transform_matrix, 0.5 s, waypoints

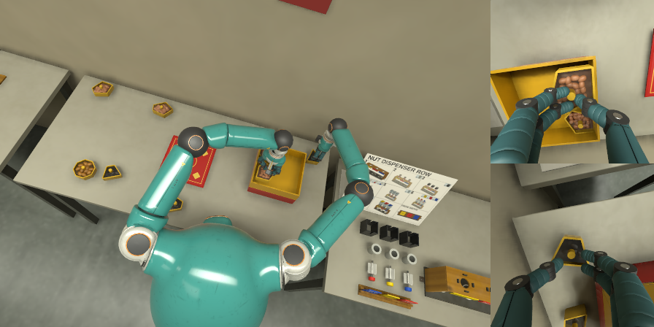R 596 -402 65, -1 -1 -100, -97 25 0, 26, tips 0 -22 146, 12 21 147, -12 21 147. L 428 -157 166, 0 0 -100, 32 95 0, 3, tips 0 11 146, 12 -12 147, -12 -5 145. Base. Camera -77 30 1208, 44 -8 -89, 11 -98 14
right matrix: -0.252 -0.968 -0.005 0.596 -0.968 0.252 -0.007 -0.402 0.008 0.003 -1.000 0.065; gripper: 0.026; thumb: 0.000 -0.022 0.146; index: 0.012 0.021 0.147; middle: -0.012 0.021 0.147
left matrix: -0.948 0.318 0.000 0.428 0.318 0.948 -0.003 -0.157 -0.001 -0.003 -1.000 0.166; gripper: 0.003; thumb: 0.000 0.011 0.146; index: 0.012 -0.012 0.147; middle: -0.012 -0.005 0.145
base: 0.000 0.000 0.000

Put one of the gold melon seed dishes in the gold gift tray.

right matrix: -0.252 -0.968 -0.005 0.596 -0.968 0.252 -0.007 -0.402 0.008 0.003 -1.000 0.063; gripper: 0.016; thumb: 0.000 -0.017 0.146; index: 0.012 0.016 0.147; middle: -0.012 0.016 0.147
left matrix: -0.944 0.330 -0.002 0.429 0.330 0.944 -0.003 -0.157 0.001 -0.003 -1.000 0.166; gripper: 0.000; thumb: 0.000 0.005 0.143; index: 0.012 -0.003 0.144; middle: -0.012 -0.006 0.145
